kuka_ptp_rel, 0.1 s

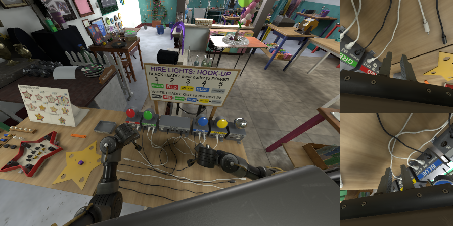R joints 3 36 -46 134 -11 -109 126, 346 -269 115, 39 -32 -86, 86 46 21, 21. L joints 14 -5 -8 104 -51 -107 80, 508 152 116, 32 13 -94, -40 92 -1, 21. Torso joints 935. Base. Camera 126 -17 768, 65 -14 -75, -21 -98 0

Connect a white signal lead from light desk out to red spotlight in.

R: PTP_REL {A1 -3.15, A2 1.97, A3 1.90, A4 0.79, A5 3.38, A6 0.64, A7 0.29}
L: PTP_REL {A1 -0.64, A2 0.95, A3 -1.10, A4 0.40, A5 1.11, A6 -0.36, A7 3.67}
